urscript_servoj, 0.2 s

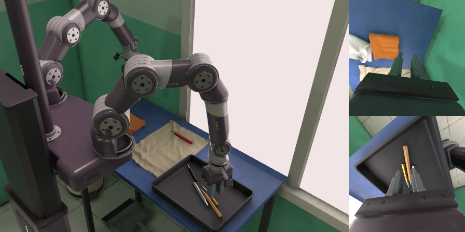R joints 40 35 41 94 3 10 -114, 318 -403 77, 0 1 -100, -94 34 0, 26. L joints 7 45 14 89 0 28 -96, 515 244 163, 8 1 -100, 100 1 8, 25. Torso joints 806. Base. Camera -444 -913 1041, 60 56 -58, 69 -72 1
servoj([0.7025, 0.6182, 0.7207, 1.6328, 0.0570, 0.1734, -1.9824]) # right
rq_move(184) # right
servoj([0.1215, 0.7778, 0.2397, 1.5580, 0.0006, 0.4885, -1.6811]) # left
rq_move(187) # left
set_torso([0.806])
set_base([0.000, 0.000, 0.0000])

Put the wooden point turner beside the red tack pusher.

servoj([0.7689, 0.7143, 0.7213, 1.5588, 0.0170, 0.1499, -1.9897]) # right
servoj([0.1214, 0.7799, 0.2390, 1.5556, -0.0007, 0.4900, -1.6798]) # left
set_base([0.000, 0.000, -0.0001])
